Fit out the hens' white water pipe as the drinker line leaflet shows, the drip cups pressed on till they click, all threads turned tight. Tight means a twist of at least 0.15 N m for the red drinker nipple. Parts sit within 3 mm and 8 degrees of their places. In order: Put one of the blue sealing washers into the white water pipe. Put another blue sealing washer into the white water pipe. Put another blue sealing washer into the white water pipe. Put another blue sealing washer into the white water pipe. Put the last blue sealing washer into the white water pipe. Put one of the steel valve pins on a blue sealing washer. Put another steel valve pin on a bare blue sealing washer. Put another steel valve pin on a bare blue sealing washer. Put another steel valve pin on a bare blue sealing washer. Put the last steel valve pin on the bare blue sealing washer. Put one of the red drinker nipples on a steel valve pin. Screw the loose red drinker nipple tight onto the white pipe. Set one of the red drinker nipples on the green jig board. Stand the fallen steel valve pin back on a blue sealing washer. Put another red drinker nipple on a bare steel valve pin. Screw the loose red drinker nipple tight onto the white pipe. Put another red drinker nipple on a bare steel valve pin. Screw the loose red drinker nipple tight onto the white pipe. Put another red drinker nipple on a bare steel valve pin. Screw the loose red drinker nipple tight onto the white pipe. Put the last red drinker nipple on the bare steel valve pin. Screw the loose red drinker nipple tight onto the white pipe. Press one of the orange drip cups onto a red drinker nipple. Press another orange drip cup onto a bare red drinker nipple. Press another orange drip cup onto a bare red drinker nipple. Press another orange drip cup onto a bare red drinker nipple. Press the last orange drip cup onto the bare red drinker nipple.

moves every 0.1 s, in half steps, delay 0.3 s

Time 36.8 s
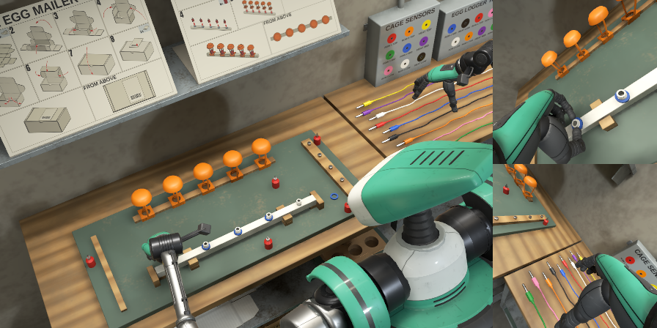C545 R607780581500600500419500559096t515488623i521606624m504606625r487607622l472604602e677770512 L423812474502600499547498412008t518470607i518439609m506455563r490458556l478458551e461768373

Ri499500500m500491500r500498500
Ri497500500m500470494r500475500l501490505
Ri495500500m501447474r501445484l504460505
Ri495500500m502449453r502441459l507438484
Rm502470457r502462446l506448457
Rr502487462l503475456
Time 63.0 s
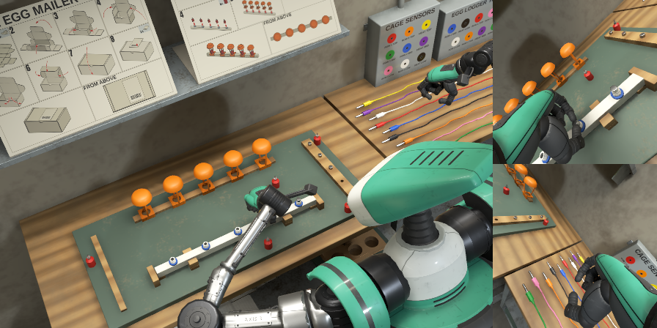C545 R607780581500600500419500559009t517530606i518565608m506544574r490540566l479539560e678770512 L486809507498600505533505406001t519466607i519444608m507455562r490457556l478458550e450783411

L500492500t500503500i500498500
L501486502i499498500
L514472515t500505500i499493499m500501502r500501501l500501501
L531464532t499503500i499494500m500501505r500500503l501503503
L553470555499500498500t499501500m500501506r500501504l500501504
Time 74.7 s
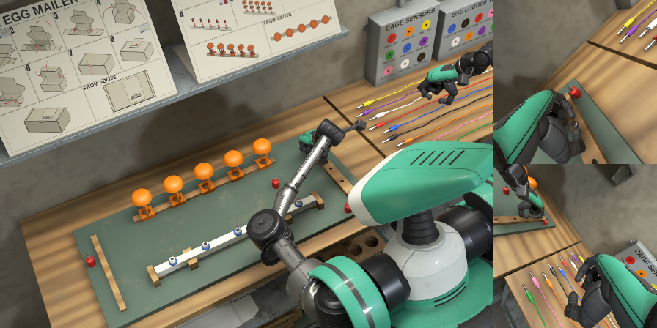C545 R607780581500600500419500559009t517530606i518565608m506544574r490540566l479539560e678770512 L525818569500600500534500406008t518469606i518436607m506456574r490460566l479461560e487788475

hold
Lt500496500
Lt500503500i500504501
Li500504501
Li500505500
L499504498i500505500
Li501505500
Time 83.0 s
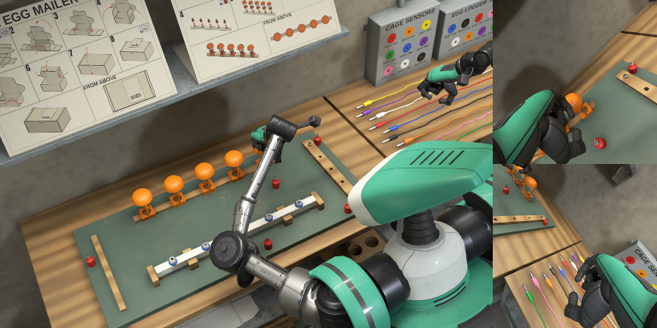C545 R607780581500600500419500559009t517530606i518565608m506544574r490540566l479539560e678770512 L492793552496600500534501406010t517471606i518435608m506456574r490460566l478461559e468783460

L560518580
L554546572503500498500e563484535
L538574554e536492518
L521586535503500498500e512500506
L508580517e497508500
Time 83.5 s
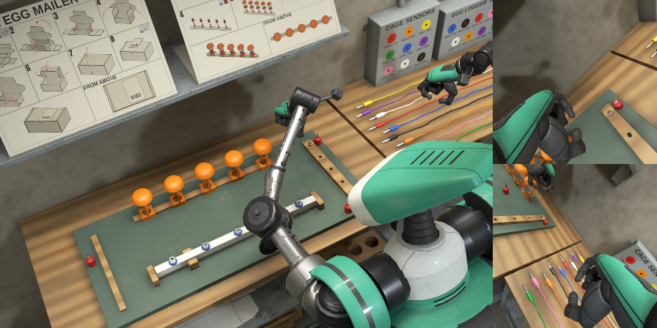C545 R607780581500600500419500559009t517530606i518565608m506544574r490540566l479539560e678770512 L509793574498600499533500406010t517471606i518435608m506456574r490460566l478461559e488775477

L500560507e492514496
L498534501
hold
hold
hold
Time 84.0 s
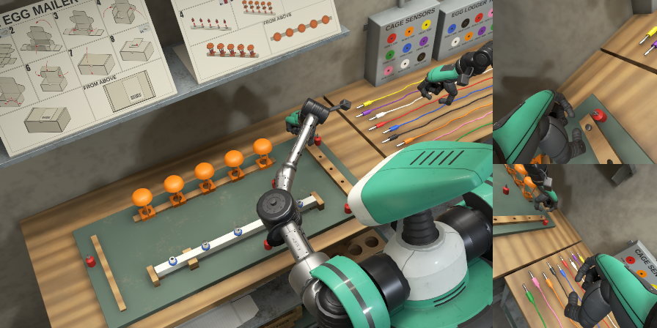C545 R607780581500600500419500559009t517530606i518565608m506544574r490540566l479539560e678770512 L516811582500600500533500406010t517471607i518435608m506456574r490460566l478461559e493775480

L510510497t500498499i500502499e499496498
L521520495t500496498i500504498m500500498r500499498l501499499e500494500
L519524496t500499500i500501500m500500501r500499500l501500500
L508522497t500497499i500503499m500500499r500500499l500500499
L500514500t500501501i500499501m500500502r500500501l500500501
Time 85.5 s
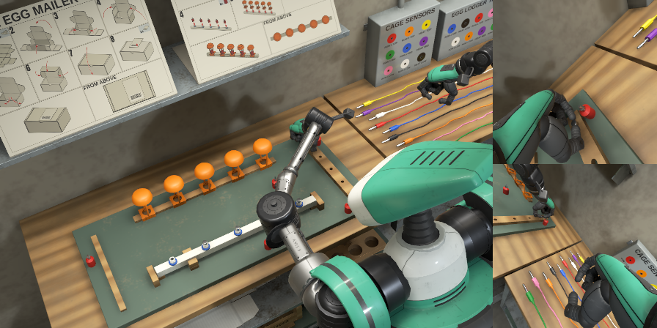C545 R607780581500600500419500559009t517530606i518565608m506544574r490540566l479539560e678770512 L519818582500600500533500406002t517466606i518440607m506457574r490459566l479461560e493777480

Lt501495498i501501499m500500498r500500498l500500498
Lt501492497i501502498m500500497r500500497l501500497
L500490500m500500497
L500476500i500505498m500500497r500500497l501499497
L499448498m500500497r500500497
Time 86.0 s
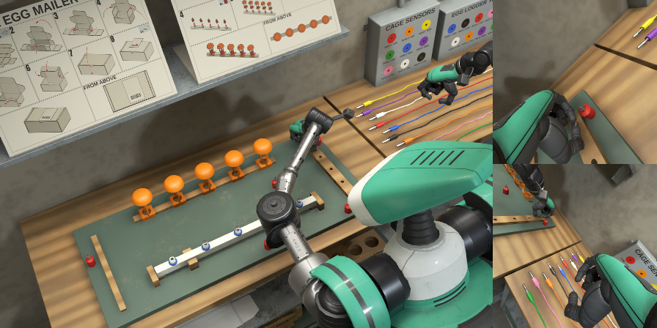C545 R607780581500600500419500559009t517530606i518565608m506544574r490540566l479539560e678770512 L518818582500600500533500406001t518466606i519443607m506457573r490459565l479461559e493777480

L494424492499500498500m500500497l500500498
L486406481499500496500t501494498i501506498m500500497r500500497l500500498e482454493
L472406469499500496500
L453422450496500495500i501506497m500500497r500499497l500499498
L437446435496500495500
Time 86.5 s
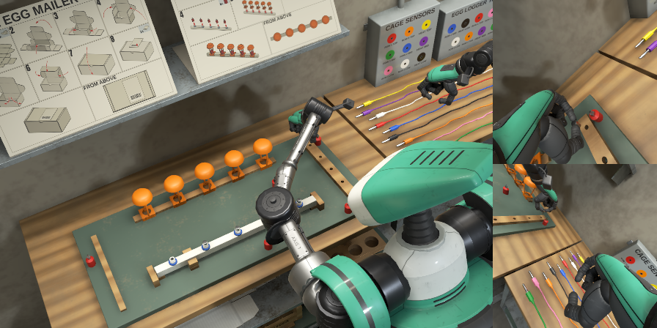C545 R607780581500600500419500559009t517530606i518565608m506544574r490540566l479539560e678770512 L518806581501600500533499406001t518465606i518443607m506456568r490460561l479460555e493773480

L426474423498500494500m500500497r500499498l500499498
L422496418498500494500e412514428
L421506417495500494500
L422508416495500494500m500499499r499499499l500499499
L422512416495500494500
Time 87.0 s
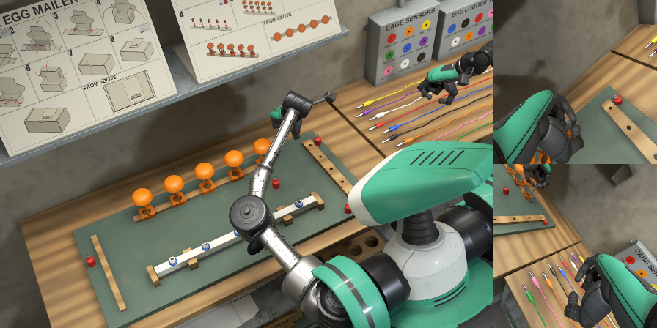C545 R607780581500600500419500559009t517530606i518565608m506544574r490540566l479539560e678770512 L504792566505600499533497406001t518465606i518443608m506456564r490459557l478459552e478768470

L421512417495500494500
L421510417495500494500e450514415
L421510417495500494500e457510412
L421510417495500494500e465510412
L424508417495500494500e472510411
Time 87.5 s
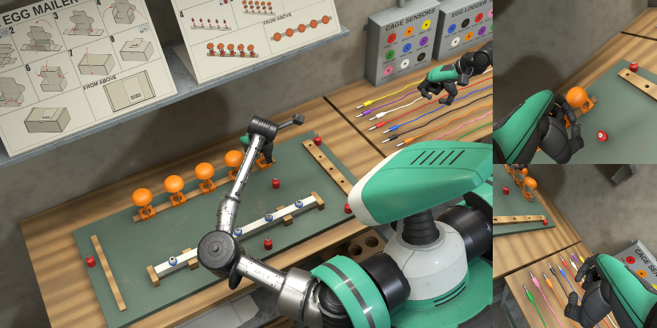C545 R607780581500600500419500559009t517530606i518565608m506544574r490540566l479539560e678770512 L484794544510599496533493406001t518465606i518443608m506456563r490458556l478458551e460773450

L424510417495500494500e477508412
L422508418497500492500
L421506417497500492500
L422508416495502494500
L424508417495502494500
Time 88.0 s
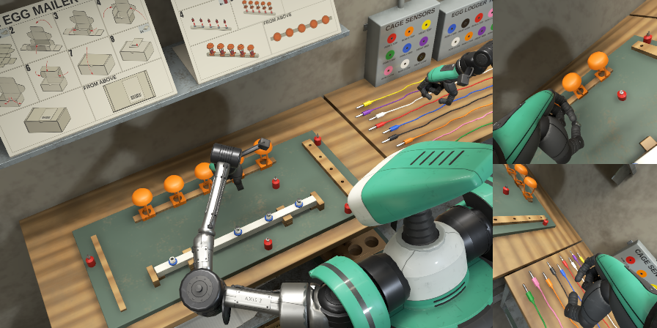C545 R607780581500600500419500559009t517530606i518565608m506544574r490540566l479539560e678770512 L464796523515599493533489406001t518465606i518443608m506455563r490458556l478458551e451775427

L424508417495500494500
L424508417495500494500
L424508417496500495500
L424508417498500494500
L424508417498500494500
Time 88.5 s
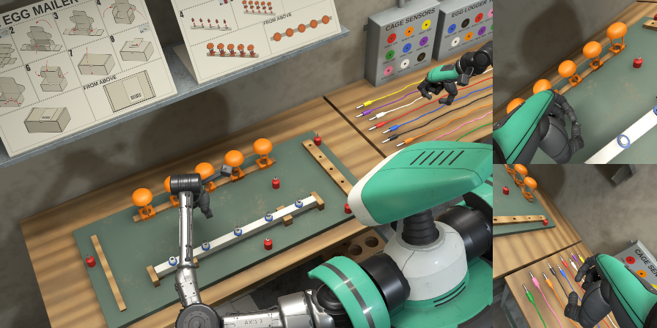C545 R607780581500600500419500559009t517530606i518565608m506544574r490540566l479539560e678770512 L444798501521597490532484407001t518465606i518443608m506455563r490458556l478458551e450776406

L425508419496500495500
L428510424498500497500
L446516440498500497500
L466520461
L484514482
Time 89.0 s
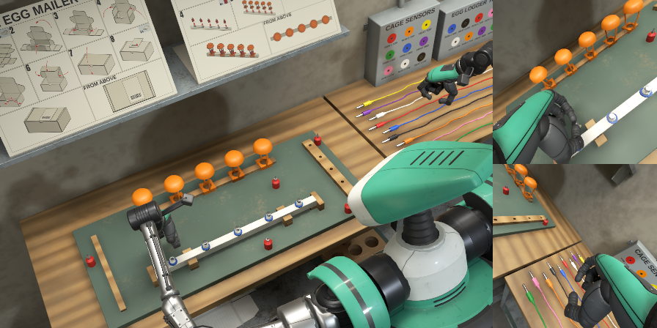C545 R607780581500600500419500559009t517530606i518565608m506544574r490540566l479539560e678770512 L425801480526596488531480407001t518465606i518443608m506455563r490458556l478458551e453774391

hold
hold
hold
L512502503506498501500
L522508506508498501500
L521510505508498501500
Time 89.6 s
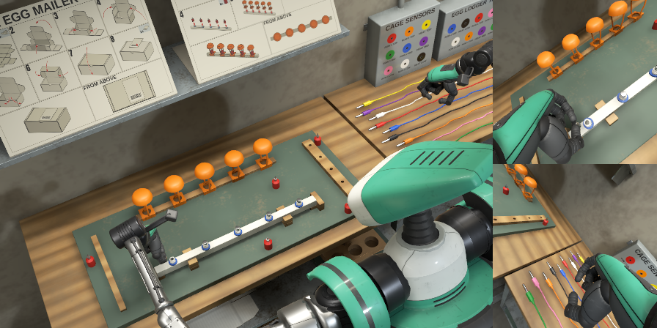C545 R607780581500600500419500559009t517530606i518565608m506544574r490540566l479539560e678770512 L418804473527596488531480407001t518465606i518443608m506455563r490458556l478458551e454774387

L514508502507498500500
L504508502
L497508502503500500500
L495506504502500503500
L497504502504500509500
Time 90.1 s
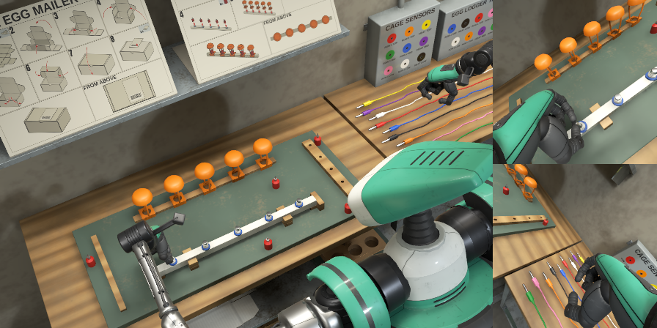C545 R607780581500600500419500559009t517530606i518565608m506544574r490540566l479539560e678770512 L422806474526596493532485407001t518465606i518443608m506455563r490458556l478458551e456772383

L502504499509500523500
L506506495515502534500
L509510496516502535500
L506512498513500528500e525488459
L504508499508500517500
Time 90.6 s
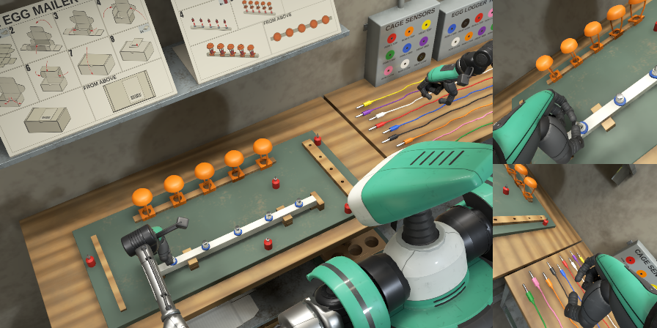C545 R607780581500600500419500559009t517530606i518565608m506544574r490540566l479539560e678770512 L421807475519598498533491406001t518466606i519443607m506455563r490458556l478458551e458771380

L500502500
hold
hold
Lt500496498i501504498
L500502500t500499499i500501499
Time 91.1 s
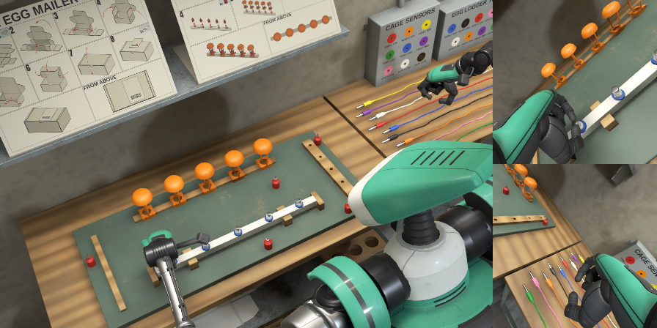C545 R607780581500600500419500559009t517530606i518565608m506544574r490540566l479539560e678770512 L422809474499600507533507406001t518466606i519443607m506455563r490458556l478458551e463768371

Lt500501500i500499500
L500498500t500501500
L498494501t500502500i500498500
L498486501t500503500i500497500
L500466500t500506501i499494500m500500502r500501501l500501501
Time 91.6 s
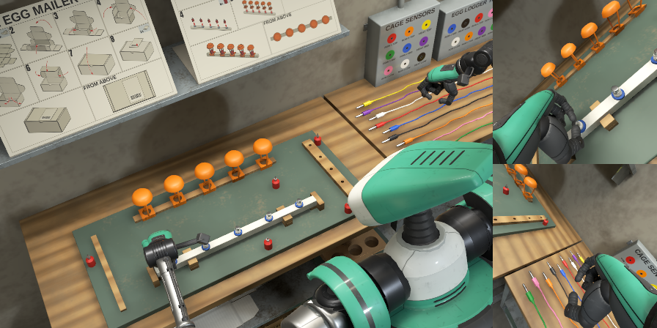C545 R607780581500600500419500559009t517530606i518565608m506544574r490540566l479539560e678770512 L422809474499600507533507406002t518466606i518443607m506455563r490458556l478458551e463768371

L502444499497500500500t500504500m500501506r500501504l501503503
L502420499494500499500t500501500m500502507l501503506
L501406502492500499500m500501507r500501507l501501504
L501414502492500499500m500500505l500500502
L501438502493500498500m500499504r500501504l500500502
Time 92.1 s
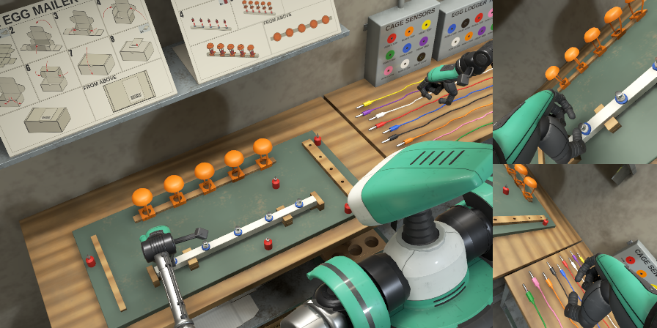C545 R607780581500600500419500559009t517530606i518565608m506544574r490540566l479539560e678770512 L422803474499600506533506406010t518472607i518437608m506456565r490459558l478459552e462768372

L500468500
Lr500500502
Ll501500502
hold
B500501500
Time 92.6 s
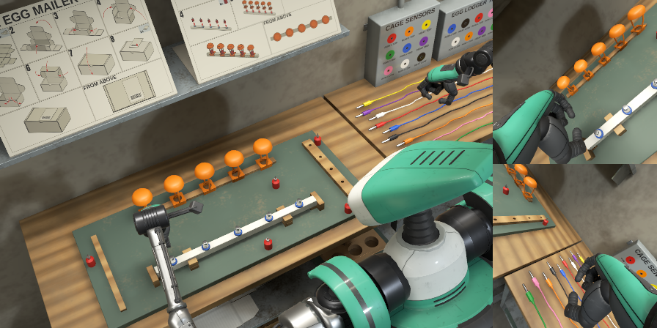C545 R607780581500600500419500559009t517530606i518565608m506544574r490540566l479539560e678770512 L422785475500600500533500406010t518471606i518436608m506457574r490460565l478461557e458770380

Ll500500501 B500507498
B499519496
L498500497 B498534493
B498546491
B498553490
B498555489
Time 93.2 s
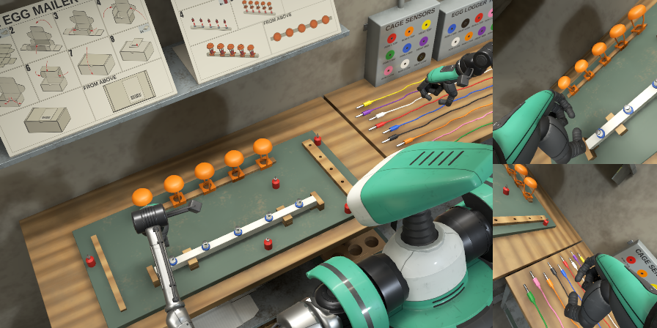C545 R606781580499600500419500559009t517530606i518565608m506544574r490540566l479539560e676770510 L421785474500600500532500405010t518471606i518436608m506456574r490460566l478461559e455770379

B498554489
B499548490
B499539492
B499526494
B499512497
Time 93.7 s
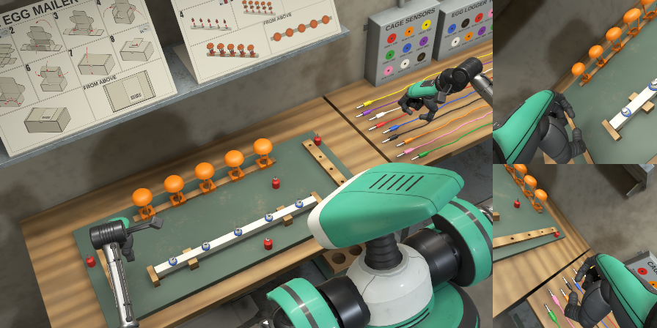C545 R589780564500600500422500562009t517530606i518565608m506544574r490540566l479539560e657770492 L400785465500600500529500404010t518471606i518436608m506456574r490460566l478461560e432770369

hold
hold
hold
hold
hold
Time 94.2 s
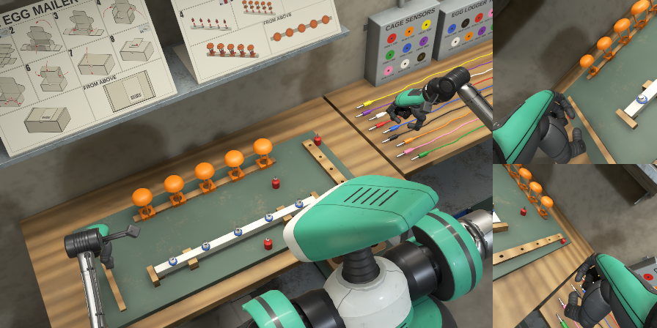C545 R582780557500600500423500563009t517530606i518565608m506544574r490540566l479539560e648770484 L391785461501600500527500404010t518471606i518436608m506456574r490460566l478461560e421770365

hold
hold
hold
hold
hold
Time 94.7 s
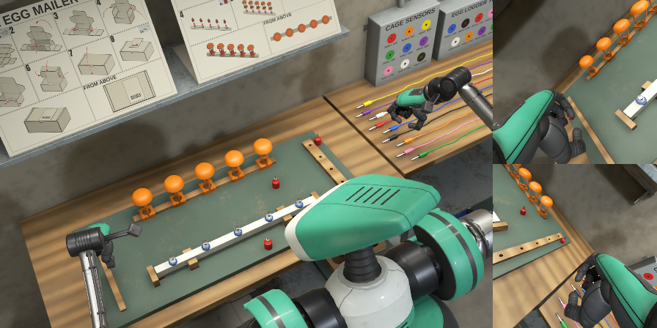C545 R582780557500600500423500563009t517530606i518565608m506544574r490540566l479539560e648770484 L391785462500600500527500404010t518471606i518436608m506456574r490460566l478461560e421770365

R482498509500496500500 L514492512t499504500i499495500
R464498519500494500500 L532488526
R455500526500492500500 L555492547
R458500524500494500500 L572500561500502500500i500499500
R474498515500496500500 L581504569
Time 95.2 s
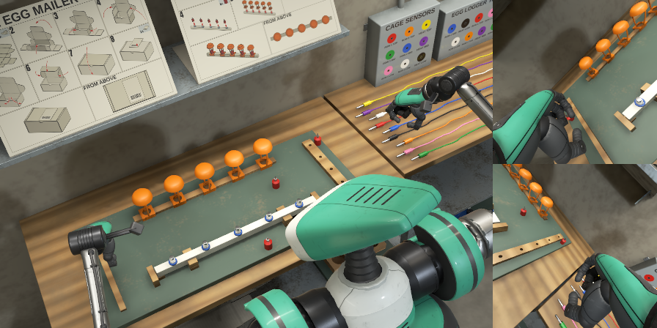C545 R580780558500600500422500562009t517530606i518565608m506544574r490540566l479539560e648770485 L393784463500600500527500404013t517473606i517433608m506456574r490460566l478461560e421770366

L585508571500502500500
R500498500 L587510570500502500500
L587510570
L585510571500502500500e492508576
L584512572
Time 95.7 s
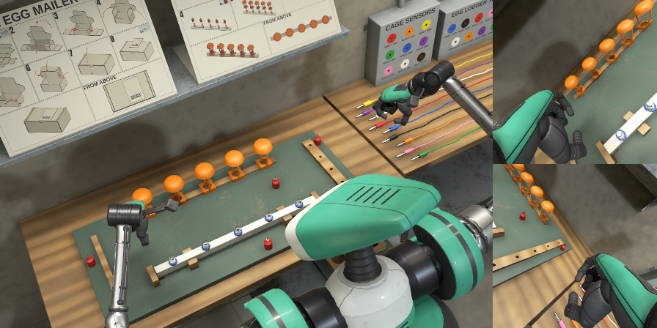C545 R573780562500600499419500559009t517530606i518565608m506544574r490540566l479539560e643768492 L412785479500600500526500403016t517475606i517431608m506456574r490460566l478461560e417773378

L585512571500502500500
L585512571501504502500
L584510570
L584510570502502499500
L585512571502502499500e524498587
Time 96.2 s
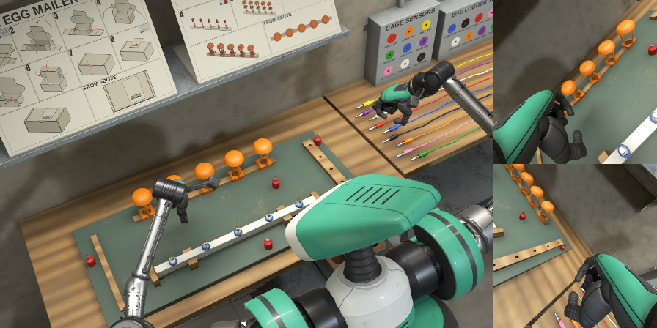C545 R573780562500600500419500559009t517530606i518565608m506544574r490540566l479539560e643768492 L434788498500600499524499403016t517475606i517431608m506456574r490460566l478461560e415775399

L587512570e530494585
L586510568501502502500
L586510568500502500500
L584512570500504500500
L585512571
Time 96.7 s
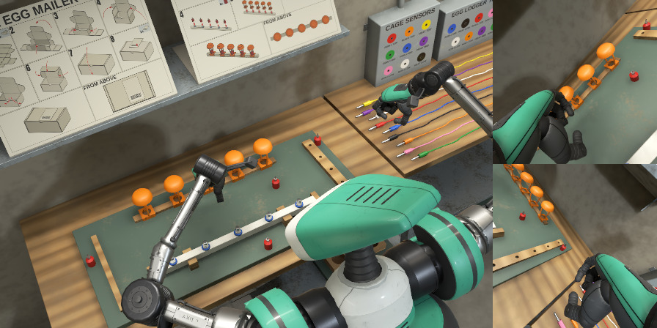C545 R573780562500600500419500559009t517530606i518565608m506544574r490540566l479539560e643768492 L456791516500600500522500402016t517475606i517431608m506456574r490460566l478461560e420776422

L584516570
L582524566503502500500e558496564
L574542560e553504551
L560558550
L537562533
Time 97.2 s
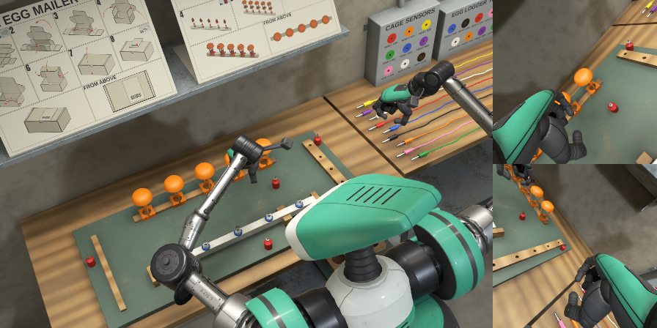C545 R573780562500600500419500559009t517530606i518565608m506544574r490540566l479539560e643768492 L478795534500600499520499402016t517475606i517431608m506456574r490460566l478461560e434775443

L515554514502502499500
L501532502
hold
hold
hold
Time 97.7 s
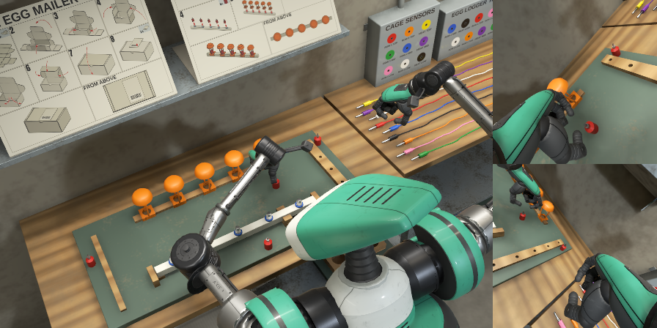C545 R573780563500600500419500559009t517530606i518565608m506544574r490540566l479539560e643768492 L489808543500600500518500402016t517475606i517431608m506456574r490460566l478461560e444779452

L509512498
L515526496
L515540496
L507544500
L503536500
L500522500
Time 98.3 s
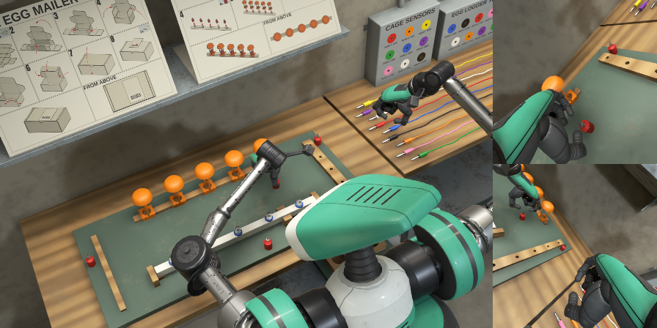C545 R573780562500600500419500559009t517530606i518565608m506544574r490540566l479539560e643768492 L490811543500600500518500402016t517475606i517431608m506456574r490460566l478461560e444781452

L500510497
hold
L500498500
hold
L500498500t500497500i500503500
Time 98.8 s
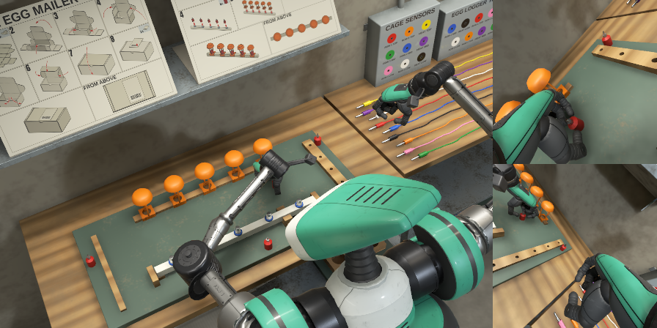C545 R573780562500600500419500559009t517530606i518565608m506544574r490540566l479539560e643768492 L491819543500600500518500402016t517475606i517431608m506456574r490460566l478461560e444785451

Lt501495500i501505500
Li501505500
Li500505500
Li500505500
Lt499501499i500502499
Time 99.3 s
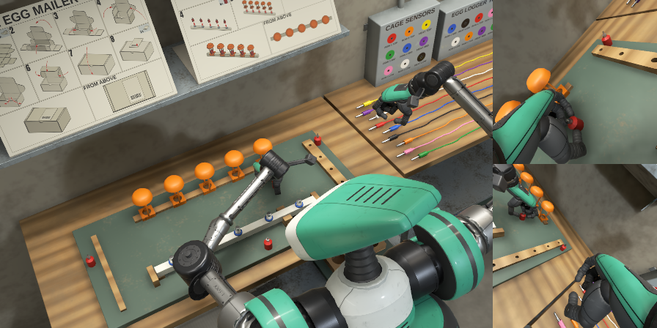C545 R573780562500600500419500559009t517530606i518565608m506544574r490540566l479539560e643768492 L491819543500600500518500402013t517472606i517433608m506456574r490460566l478461560e444785451

Lt500497498i501504497m500500498r500500497l501500498
Lt500493497i501507496m500500497
L499498498t501492497m500500497r500500497l501500497
L496484495t501491497i502509497m500500497r500500497l501500497e494486499
L491470484i502510496m500500497r500500497
